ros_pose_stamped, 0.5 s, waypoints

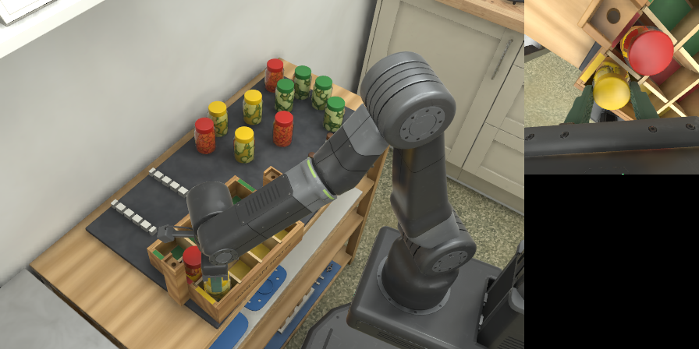R 437 230 115, 0 0 -100, 48 -87 0, 47. Base. Camera 158 679 1056, 25 -59 -77, -91 -42 3
pose: {position: {x: 0.4371, y: 0.2301, z: 0.1148}, orientation: {x: -0.968, y: -0.250, z: 0.000, w: 0.001}}
gripper: {position: 0.0472}
base: {forward: 0.0000, left: 0.0000, turn_left: 0.000}

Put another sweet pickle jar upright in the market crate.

pose: {position: {x: 0.4374, y: 0.2290, z: 0.1325}, orientation: {x: -0.968, y: -0.250, z: 0.002, w: 0.000}}
gripper: {position: 0.0592}
base: {forward: 0.0000, left: 0.0001, turn_left: 0.000}
